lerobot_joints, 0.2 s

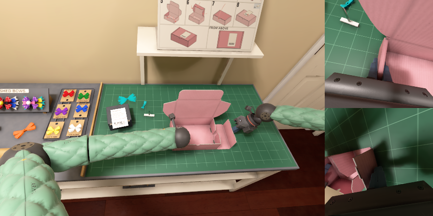R joints 67 56 -102 106 88 -44 43, 654 -228 26, 0 45 -89, 0 -89 -45, 0. L joints 51 41 -90 115 15 -76 87, 665 97 25, 58 1 -82, 1 -100 -1, 9. Torso joints 792. Base. Camera 249 224 796, 59 -9 -80, -5 -100 7
{"right_j1.pos": 66.7, "right_j2.pos": 56.3, "right_j3.pos": -101.6, "right_j4.pos": 106.0, "right_j5.pos": 88.1, "right_j6.pos": -43.7, "right_j7.pos": 43.5, "right_grip.pos": 0, "left_j1.pos": 50.9, "left_j2.pos": 40.7, "left_j3.pos": -90.3, "left_j4.pos": 115.2, "left_j5.pos": 15.4, "left_j6.pos": -75.6, "left_j7.pos": 86.6, "left_grip.pos": 8, "t1.pos": 791.7, "forward.pos": 0.0, "left.pos": 0.0, "turn_left.pos": 0.0}

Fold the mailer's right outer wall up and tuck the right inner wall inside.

{"right_j1.pos": 66.8, "right_j2.pos": 56.1, "right_j3.pos": -101.8, "right_j4.pos": 105.9, "right_j5.pos": 87.5, "right_j6.pos": -43.9, "right_j7.pos": 44.0, "right_grip.pos": 4, "left_j1.pos": 50.7, "left_j2.pos": 40.6, "left_j3.pos": -90.5, "left_j4.pos": 115.1, "left_j5.pos": 14.4, "left_j6.pos": -75.6, "left_j7.pos": 87.0, "left_grip.pos": 0, "t1.pos": 791.3, "forward.pos": 0.1, "left.pos": -0.1, "turn_left.pos": 0.0}
